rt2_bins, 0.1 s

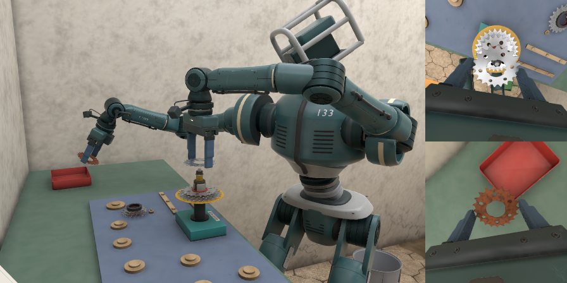R 367 -721 124, 28 -40 -87, -82 -57 0, 82. L 387 -169 208, 0 -1 -100, -36 -93 1, 82. Base. Camera 1084 428 445, -77 -61 -20, -62 78 0

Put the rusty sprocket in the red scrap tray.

0 127 107 124 123 125 122 89 128 128 128 128 128 128 88 128 128 128
